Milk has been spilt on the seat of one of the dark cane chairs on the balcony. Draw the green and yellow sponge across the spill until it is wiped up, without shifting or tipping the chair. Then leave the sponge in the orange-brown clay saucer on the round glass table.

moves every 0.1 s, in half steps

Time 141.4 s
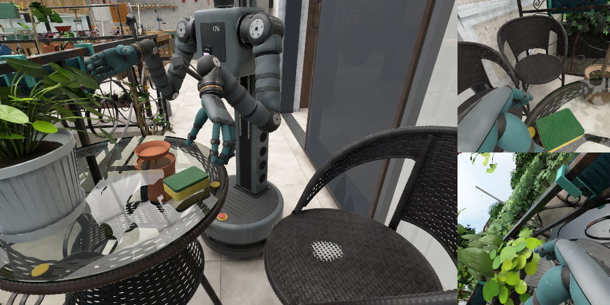C527 R414520445527498404406520473096t515488623i521606624m504606625r487607622l472604602e431569541 L482567389463588470435498576096t515512623i521394624m504393625r487393622l472396602e529571444

L499478506497490494500e435508531
hold
R502498502
hold
hold
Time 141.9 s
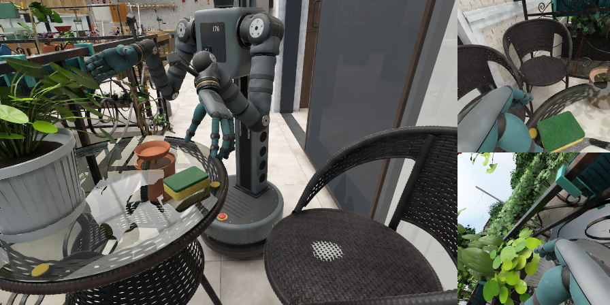C527 R415520445527498404406520473096t515488623i521606624m504606625r487607622l472604602e431569541 L482566389465588468433500574096t515512623i521394624m504393625r487393622l472396602e521572448

hold
L495518497t500497501i500503501m500504500r500503500l500502501
L488538492t500496501i500505501m500505500r500505500l500503502
L483552487t500495501m500505500r500505500
L483556485t500495500i500506500m500505500r500505500
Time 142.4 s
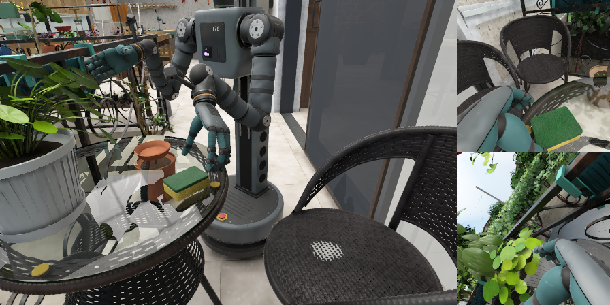C527 R414520445527498404406520473096t515488623i521606624m504606625r487607622l472604602e431569541 L479575387465588468433500574093t515507624i521400625m504399625r488398622l472398604e522573451

L483550487t500496500i500503500m500501500r500505500l500503502
L486536489t500491502i500504501m500502500l500504502
L492522491t500498500i500501500m500502500l500501501
L497514496t500494501i500503500l500501501
L498506500t500489500i500506500m500503500
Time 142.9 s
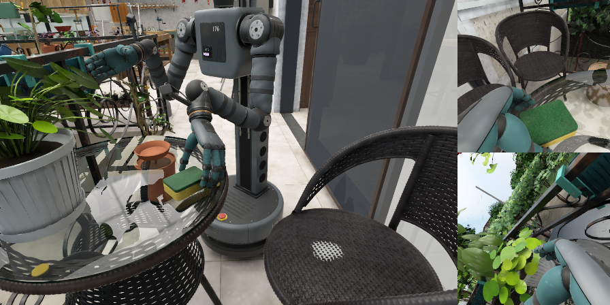C527 R414520445527498404406520473096t515488623i521606624m504606625r487607622l472604602e431569541 L476583384465588468433500574081t515500625i521405626m504402625r488403622l472402606e523574454

L500500500t500503499i500499500m500501500
hold
hold
hold
Lt500501500
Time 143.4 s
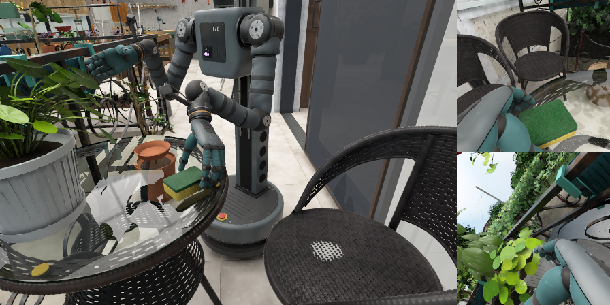C527 R414520445527498404406520473096t515488623i521606624m504606625r487607622l472604602e431569541 L476583384465588468433500574085t515503624i521404626m504403625r488403622l472402606e523574454

hold
L502498502
hold
hold
hold
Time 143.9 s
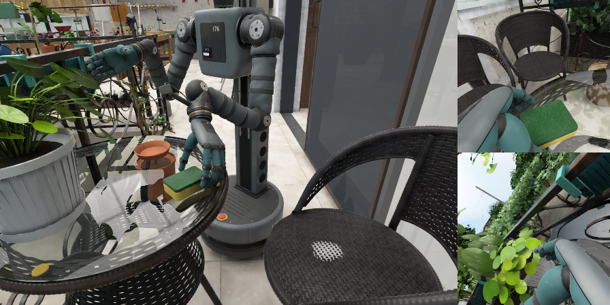C527 R414520445527498404406520473096t515488623i521606624m504606625r487607622l472604602e431569541 L476582384465588468433500574085t515503624i521404626m504403625r488403622l472402606e523574454

Lt500493500i500504500m500506500r500506500l501502501
Lt500488500i500510500m500511500r500511500l501507503
Lt500487500i500511500m500512500r500512500l501508503
Lt500488500i500510500m500512500r500512500l500510502
Lt500495500i500510500m500506500r500506500l500511501
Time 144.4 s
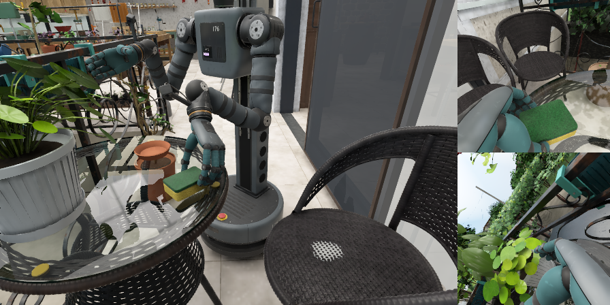C527 R414520445527498404406520473096t515488623i521606624m504606625r487607622l472604602e431569541 L476582384465588468433500574058t515490624i521416626m504416625r488417622l473413609e523574454

Lt500496500i500504500m500505500r500505500l500506500
Lt500496500i500504500m500505500r500504500l500505500
Li500504500m500505500
Lt499495500
hold
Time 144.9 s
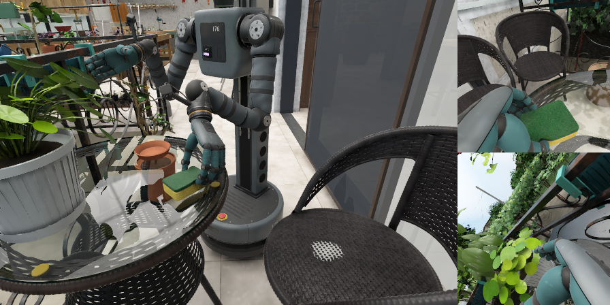C527 R414520445527498404406520473096t515488623i521606624m504606625r487607622l472604602e431569541 L476582384465588468433500574053t515489624i521421626m504421626r488421622l473420609e523574454

hold
Li500504499r500506500l500505500
Lt500489499i500507499m500504499l500506500
Lt501482498i500510499m500506499r500506500
Lt501481498i500510499m500506499
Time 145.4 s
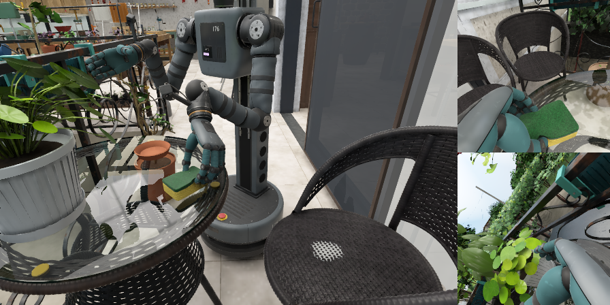C527 R414520445527498404406520473096t515488623i521606624m504606625r487607622l472604602e431569541 L476582384465588468433500574042t516482624i521427625m504423625r487426622l473426609e523574454

Lt500486498m500506499r500505500l500503500
Lt500492498m500506499r500506500l500505500
Lt499495499i500504499r500507500l500505500
Lt499497500i500503500m500504500
Lt499498500l500502500
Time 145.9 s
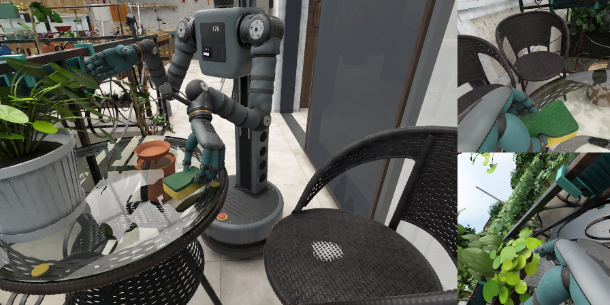C527 R414520445527498404406520473096t515488623i521606624m504606625r487607622l472604602e431569541 L476582384465588468433500574039t516482624i521429625m504427625r487431622l472431609e523574454

Li500502500m500502500
Lt499497500r500503499l500501500
L504488501500498502500
L513468502t499496500
L535452501498494500500i500502500e506494480
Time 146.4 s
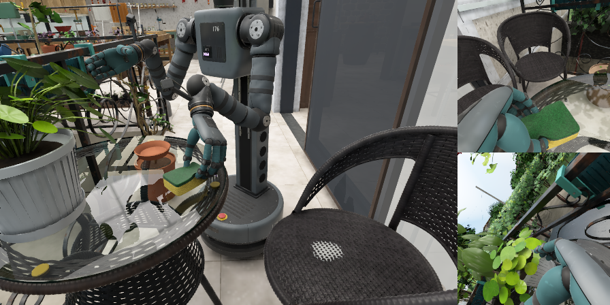C527 R414520445527498404406520473096t515488623i521606624m504606625r487607622l472604602e431569541 L478578384465588468432500573043t515485625i521429626m504427625r487432622l472432609e522574453

L565446500500490500500t500495500
L587456497502490500500
L599474497502490500500
L606488498500488498500
L606494498500488498500
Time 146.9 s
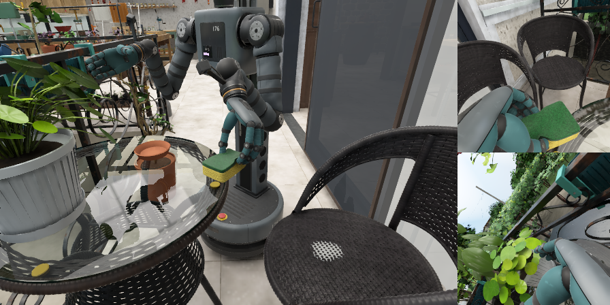C527 R415520445527498404406520473096t515488623i521606624m504606625r487607622l472604602e431568541 L504570384469588465425500566044t516486625i521428626m504427625r487432622l472432609e532573451

L606504498500488500500e559500523
L604516498500488500500e560500535
L598534499500488498500e553498551
L589550499500488498500t499495499e545496563
L584564500500488500500e541492565
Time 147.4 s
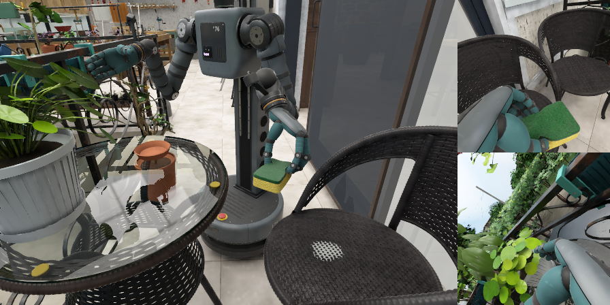C527 R415520445527498404406520473096t515488623i521606624m504606625r487607622l472604602e431569541 L531578382473589462418499557044t516486625i521428626m504427625r487432622l472432609e548573464

L579570499500488500500e552484557
L577570499500486500500e548482550
L577570499498488500500e533484543
L577570499498488500500e537478534
L575570500500488498500e533480522
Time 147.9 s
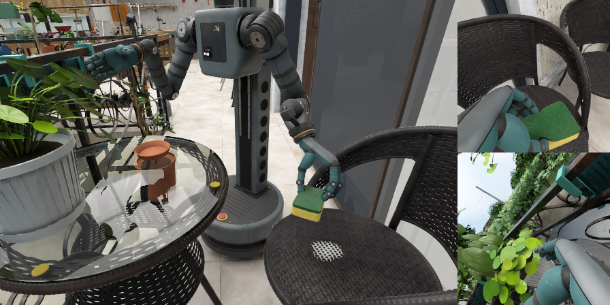C527 R415520445527498404406520473096t515488623i521606624m504606625r487607622l472604602e431568541 L553598382477588459412499547044t515487625i521428626m504427625r487432622l472432609e560568477

L577570499500488498500e517488515
L577570499500488500500e506496511
L578570501498488500500e503498504
L578570501498488500500
L577568499500488500500
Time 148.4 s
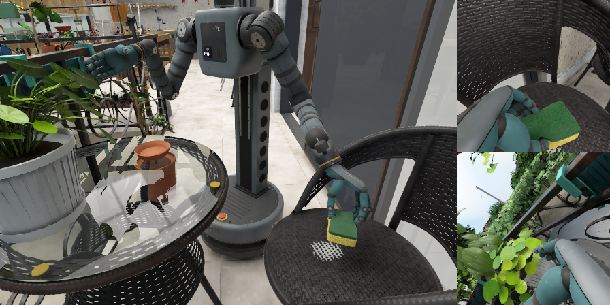C527 R415520445527498404406520473096t515488623i521606624m504606625r487607622l472604602e431568541 L575619381482588456407499537044t515487625i521428626m504427625r487432622l472432609e563566479

L575568498500488500500
L567560499500490498500
L549546501500492498500
L529526501
L511508502
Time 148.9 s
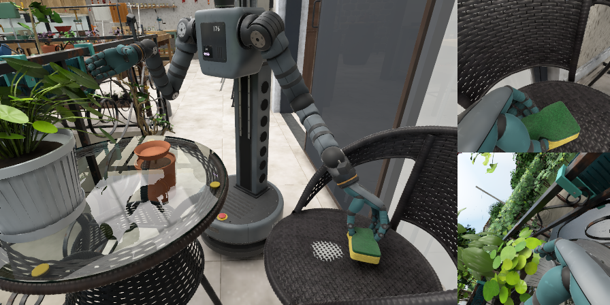C527 R415520445527498404406520473096t515488623i521606624m504606625r487607622l472604602e431568541 L588631381485588455405499531044t515487625i521428626m504427625r487432622l472432609e562567473

hold
L500498502
hold
L498508502
L495522507
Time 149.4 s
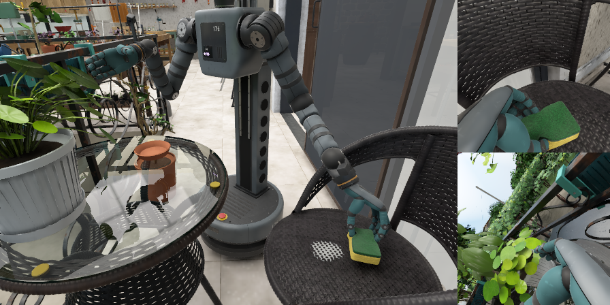C527 R415520445527498404406520473096t515488623i521606624m504606625r487607622l472604602e431568541 L588633381485588455405500531044t515487625i521428626m504427625r487432622l472432609e562567473

L491532508
L489532506
L483526507
L478522510e482508501
L468514512e479510508
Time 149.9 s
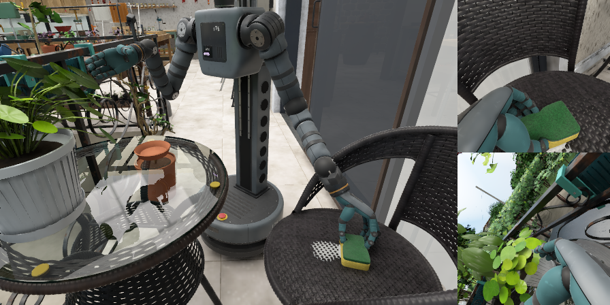C527 R415520445527498404406520473096t515488623i521606624m504606625r487607622l472604602e431568541 L584640383485588455405500531044t516487625i521428626m504427625r487432622l472432609e557570472

L452506517e469512520
L439504522e463514528
L437502522e461512528
L435502521e458510526
L435502521e458508524
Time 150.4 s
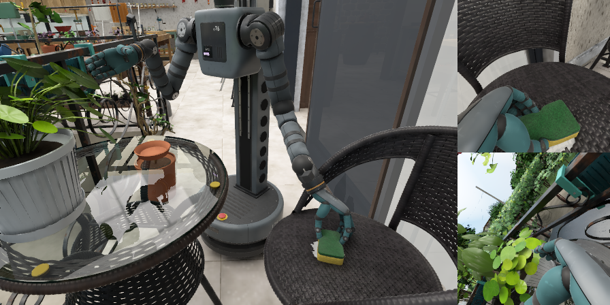C527 R415520445527498404406520473096t515488623i521606624m504606625r487607622l472604602e431568541 L568641388485588455405500531044t516487625i521428626m504427625r487432622l472432609e547573479

L437500522e468506523
L437500522e484502521
L444502515e498498511
L458502504e506498499
L478502494e516498487
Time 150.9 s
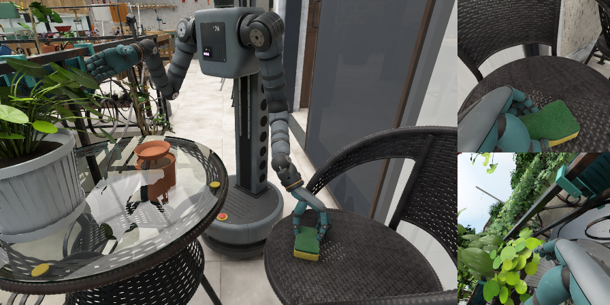C527 R414520445527498404406520473096t515488623i521606624m504606625r487607622l472604602e431568541 L554641391486588455405500531044t516487625i521428626m504427625r487432622l472432609e543573483

L501500484500500500500e528498478
L526500479e543492471
L551502478e555486469
L564502482e550484472
L566500481e538486476
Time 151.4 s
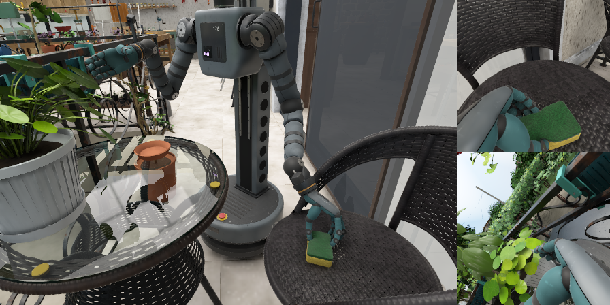C527 R415520445527498404406520473096t515488623i521606624m504606625r487607622l472604602e431568541 L564641385485588455405500531045t516488625i521428626m504427625r487432622l472432609e554571476

L566500481e532486475
L566500481
L566500481
L566500481
L556494483
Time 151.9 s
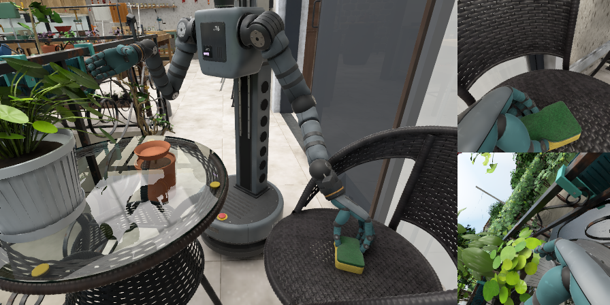C527 R415520445527498404406520473096t515488623i521606624m504606625r487607622l472604602e431568541 L582641380485588455405500531045t516488625i521428626m504427625r487432622l472432609e563567468

L544480487
L527458493
L507430497e540472519
L491412504e542470528
L476404511e535472532
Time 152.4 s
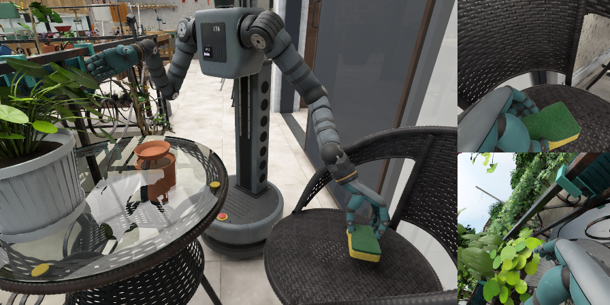C527 R415520445527498404406520473096t515488623i521606624m504606625r487607622l472604602e431569541 L586624379486588455405500531044t516487625i521428626m504427625r487432622l472432609e572560471

L468414514e524478528
L468432512e514484520
L477458509
L491482504
hold
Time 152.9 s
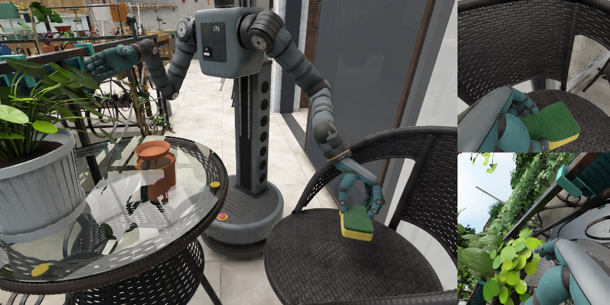C527 R415520445527498404406520473096t515488623i521606624m504606625r487607622l472604602e431568540 L580611381486588455405500530044t515487625i521428626m504427625r487432622l472432609e576557475

hold
L490478502500506500500
L476454505500512500500
L462432503498518500500
L449418500498524500500e531464500
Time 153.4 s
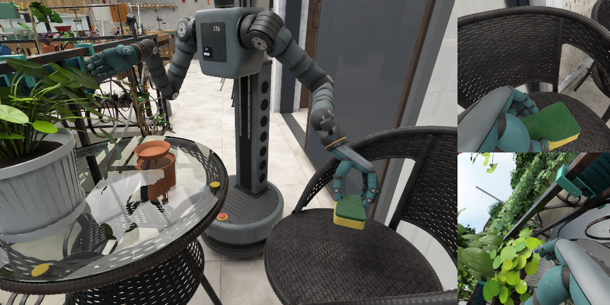C527 R415520445527498404406520473096t515488623i521606624m504606625r487607622l472604602e431568541 L573600381481588457409500541044t515487625i521428626m504427625r487432622l472432609e578554477

L437416500500528500500e533462490
L427424500502530500500e525470481
L418434498502530500500e517478470
L412442497502530498500e512484459
L405450496502530498500e508488447
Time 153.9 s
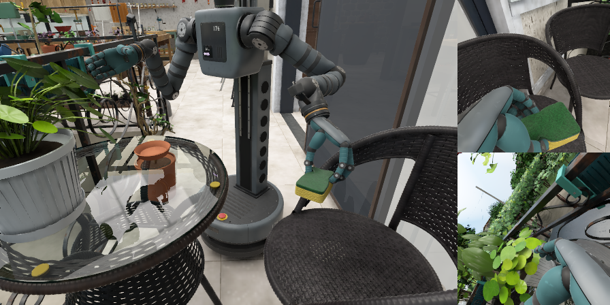C527 R415520445527498404406520473096t515488623i521606624m504606625r487607622l472604602e431568541 L551581381471589465424501565044t515487625i521428626m504427625r487432622l472432609e585546470

L404454496502530500500e504488438
L404454498502530500500
L404456500502530498500
L402460501502530498500
L399464503502532498500e483470412
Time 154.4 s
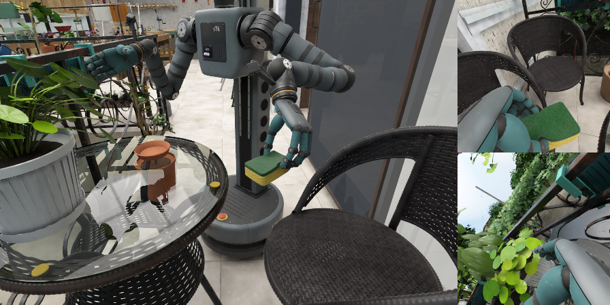C527 R415520445527498404406520473096t515488623i521606624m504606625r487607622l472604602e431568541 L523570380465590476445501584044t515487625i521429626m504427625r487432622l472432609e583542450

L396472510502532498500e480458408
L399480516502530498500e472452410
L416488518500524498500e471454424
L434494517500520498500
L444498517502518500500
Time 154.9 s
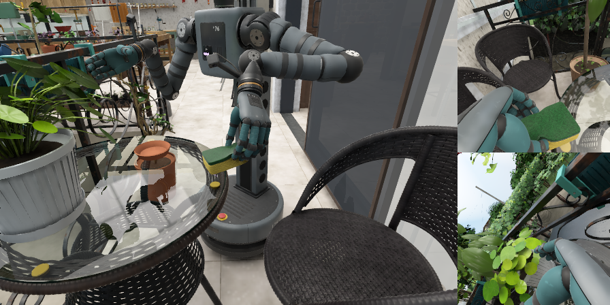C527 R415520445527498404406520473096t515488623i521606624m504606625r487607622l472604602e431568541 L500567384463592486467501594044t515487625i521429626m504427625r487432622l472432609e576530428

L445498519502516498500e463508464
L436498529500520498500
L428498536500524498500
L424498547499526496500
L418498561499528496500
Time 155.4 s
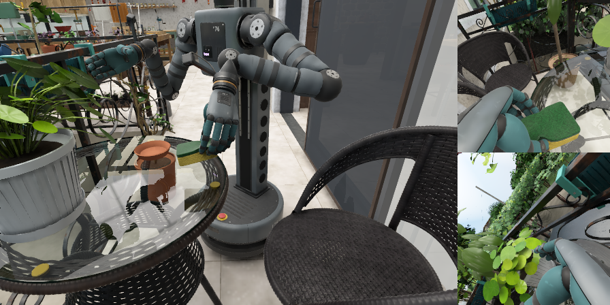C527 R415520445527498404406520473096t515488623i521606624m504606625r487607622l472604602e431569540 L481567394464593494487502599044t515487625i521429626m504427625r487432622l472432609e562540421

L418498569502528498500
L420498573501528496500
L423498574499528496500
L421498574501528496500e408526498
L420500573501528496500e408516500
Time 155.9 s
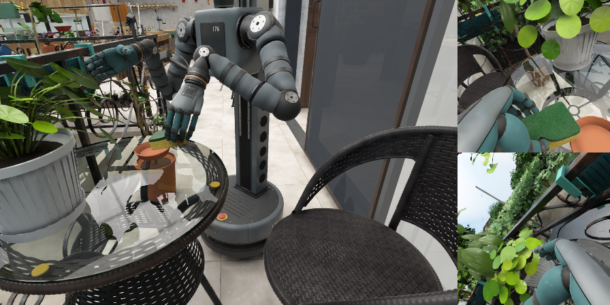C527 R414520445527498404406520473096t515488623i521606624m504606625r487607622l472604602e431569541 L458567415468595504515501599044t515487625i521429626m504427625r487432622l472432609e537552419

L418500569501528496500
L431500554502524498500
L450498538500518498500
L473498519500510500500
L491498508
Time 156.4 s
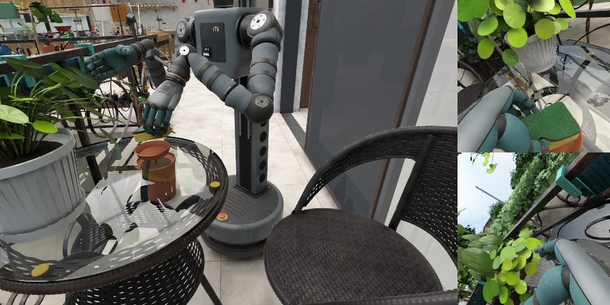C527 R414520445527498404406520473096t515488623i521606624m504606625r487607622l472604602e431569541 L444567426472596509531500595044t515487625i521429626m504427625r487432622l472432609e519554421

L500500502
hold
hold
hold
L502512500
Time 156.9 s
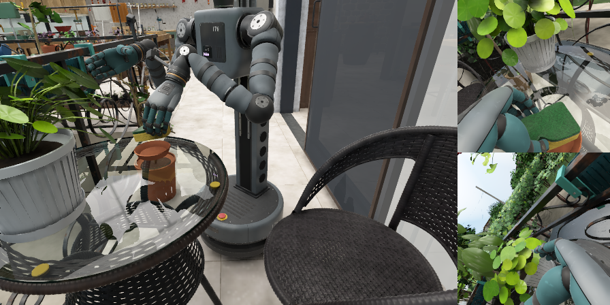C527 R414520445527498404406520473096t515488623i521606624m504606625r487607622l472604602e431569541 L444567426471595509531500595044t515487625i521429626m504427625r487432622l472432609e519554421

L502526500
L502534502500500498500
L502536502
L502528500
L502520502
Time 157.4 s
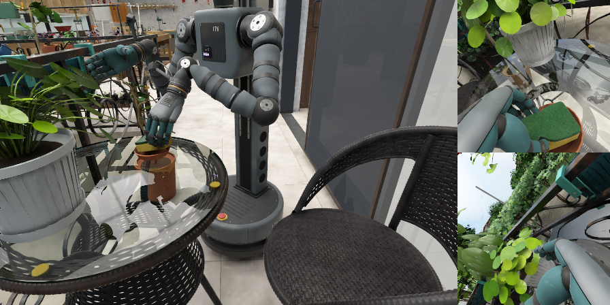C527 R414520445527498404406520473096t515488623i521606624m504606625r487607622l472604602e431569541 L444576426472596509531500595044t515487625i521429626m504427625r487432622l472432609e523557423

L502514502
L502510502
hold
hold
L500500500
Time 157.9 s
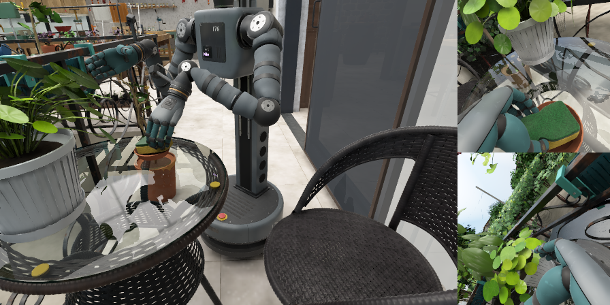C527 R414520445527498404406520473096t515488623i521606624m504606625r487607622l472604602e431569541 L445577426472596509531500595044t516487625i521428626m504427625r487432622l472432609e524557423

hold
hold
Li500501500m500501500
Lt499501501i500493501m500493501r500493502l499492501
Lt499514501i500479501m500480501r500478502l498478499
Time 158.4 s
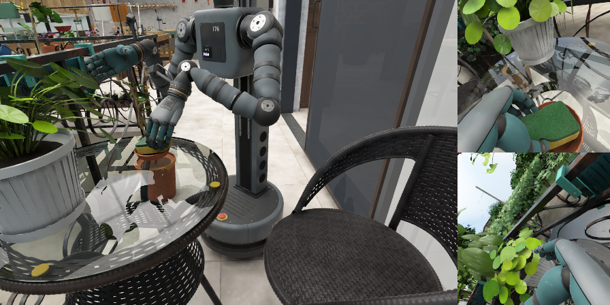C527 R414520445527498404406520473096t515488623i521606624m504606625r487607622l472604602e431569541 L444577426472596509531500595051t515490625i521424627m504423626r487428623l472427610e524557423

Lt500521499i500474500m500476501r501473501l498472496
Lt500520498i499479499m500479500r501473497l501478495
Lt500511498i500487498m500486499r500483498l502488496
Lr500490498l502494497
Ll500496498
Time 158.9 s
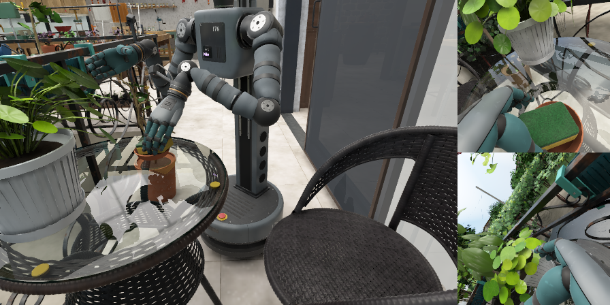C527 R414520445527498404406520473096t515488623i521606624m504606625r487607622l472604602e431569541 L444577426472596509531500595096t515511623i521397625m504396626r487396622l472400605e524557423

Lm500499499l500497498
hold
hold
hold
L502496502
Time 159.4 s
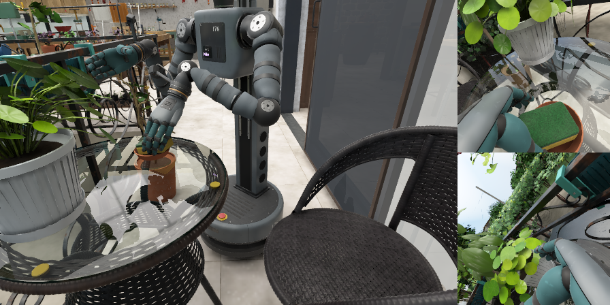C527 R414520445527498404406520473096t515488623i521606624m504606625r487607622l472604602e431569541 L444577426472596509531500595096t515511623i521396625m504396625r488395621l473400605e524557423

L508480498
L514460497e495484485
L520438496503500506500e498478480
L523420493504500511500e502478479
L525414493505500517500e508478480
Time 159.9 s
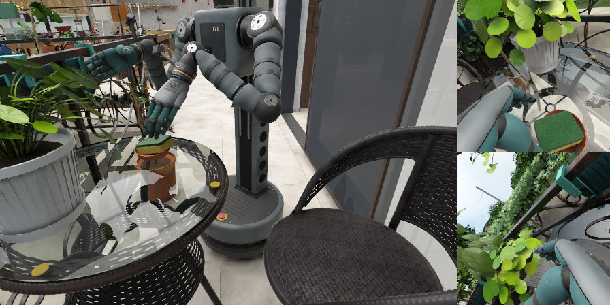C527 R414520445527498404406520473096t515488623i521606624m504606625r487607622l472604602e431569541 L449562424466594511531500595096t515511623i521396625m504396625r488395621l473400605e524553420

L523416493506500521500e513478481
L520434496505500517500e515476481
L514454497504500511500e515474481
L506478499e509482486
L502494500500500502500
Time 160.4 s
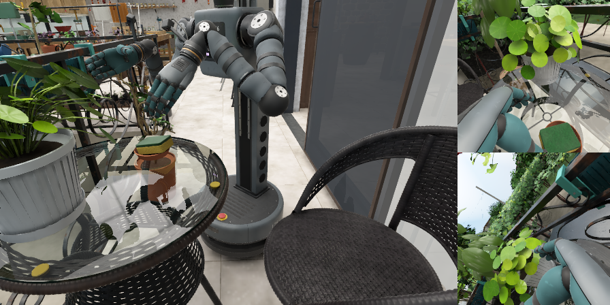C527 R414520445527498404406520473096t515488623i521606624m504606625r487607622l472604602e431568541 L452549423456588514531500595096t515511623i521396625m504396625r488395621l473400605e528547415

L500500502
hold
hold
hold
hold
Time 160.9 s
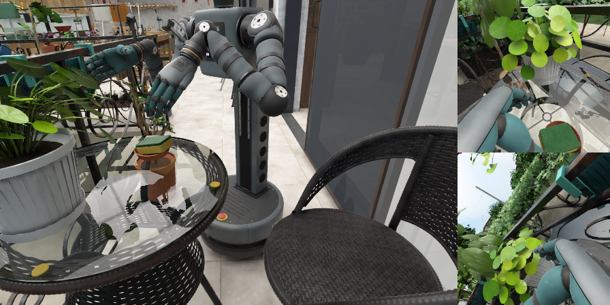C527 R414520445527498404406520473096t515488623i521606624m504606625r487607622l472604602e431568541 L452549423456588514531500595096t515511623i521396625m504396625r488395621l473400605e528547415

hold
hold
hold
hold
hold
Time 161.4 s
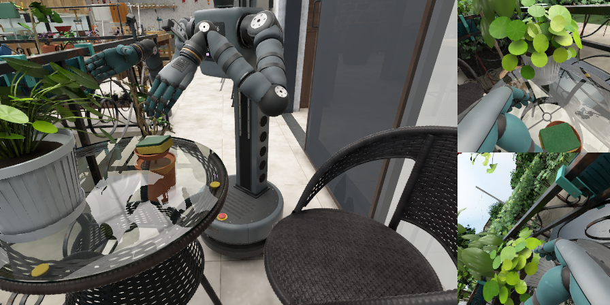C527 R414520445527498404406520473096t515488623i521606624m504606625r487607622l472604602e431568541 L452549423456588514531500595096t515511623i521396625m504396625r488395621l473400605e528547415

hold
hold
hold
hold
